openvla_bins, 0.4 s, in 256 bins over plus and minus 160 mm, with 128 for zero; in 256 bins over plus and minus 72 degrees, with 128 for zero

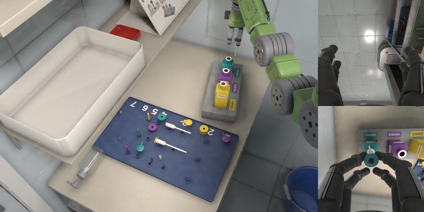R 319 -277 1244, 6 64 77, -27 75 -60, 12, tips 18 -14 147, 18 14 147, -18 11 146, -18 -10 146. L -197 510 787, 7 64 77, 51 -68 52, 126, tips 18 74 147, 18 -74 147, -18 -74 147, -18 74 147. Base. Camera 1873, -7 -64 -77

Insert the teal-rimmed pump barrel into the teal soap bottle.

111 126 135 124 127 129 0 128 128 128 128 128 128 128 128 128 128 128 128 128 128 128 128 128 128 255 128 128 128 128 128 128 128 128 128 128 128 128 128 128 128
